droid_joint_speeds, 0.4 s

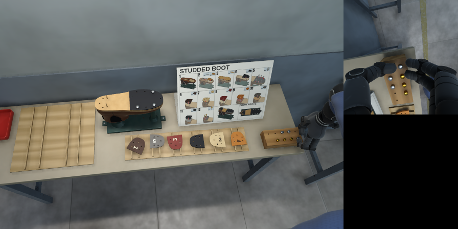R joints 100 80 -127 65 -66 12 -89, 558 -972 841, 0 -1 -100, -97 25 0, 19, tips 0 -21 159, 15 20 160, -15 20 160. Torso joints 757. Base. Camera 197 -319 1898, 45 -7 -89, -12 -99 2

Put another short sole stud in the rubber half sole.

[-0.09, 0.00, 0.07, -0.02, 0.02, 0.00, -0.01, 0.88, 0.000, 0.000, 0.000, 0.000, 0.000, 0.000, 0.000, 0.000, 0.000, -0.008, 0.000, 0.000, 0.000]
